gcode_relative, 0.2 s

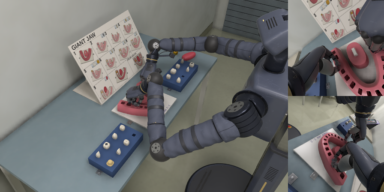R 582 -1 74, 0 0 -100, -27 96 0, 4, tips 15 33 124, 16 61 125, 6 44 64, -10 41 57, -22 41 51. L 579 149 75, 0 0 -100, -98 -19 0, 4, tips 14 -33 124, 16 -60 125, 7 -44 65, -10 -41 57, -21 -40 52. Base. Camera 15 943 1020, 40 -62 -68, -84 -55 1

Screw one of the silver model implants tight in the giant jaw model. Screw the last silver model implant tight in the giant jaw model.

T1 G91 G1 X0.2 Y0.4 Z0.6 A-0.4 B-0.3 C-7.5 S0.0
T2 G91 G1 X0.8 Y-0.5 Z0.3 A0.0 B0.0 C-7.5 S0.0
T2 M100 (middle) 0.1 0.0 -1.7
